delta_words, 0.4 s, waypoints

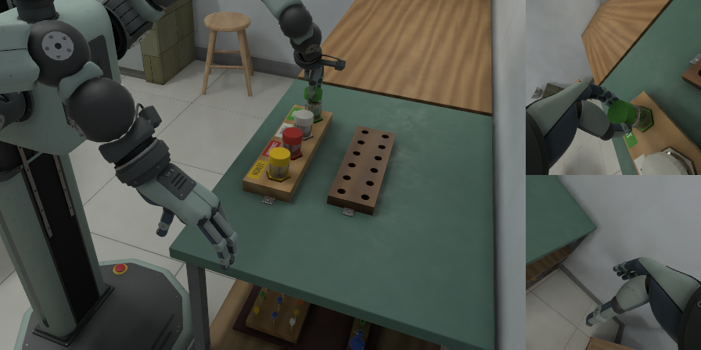R -74 436 425, 0 100 0, 93 0 -36, 81, tips 13 -10 103, 18 89 104, 3 90 105, -11 90 102. L 145 557 1080, 0 100 0, -29 0 -96, 39, tips 13 -13 105, 20 -64 105, 6 -65 105, -8 -36 47. Base. Camera 667, 2 61 79, 100 -3 0

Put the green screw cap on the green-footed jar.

R down 1 tipaway 0 L right 4 down 2 ccw 1 close 15t503466489i498519496m499518494r500501501 B500499501
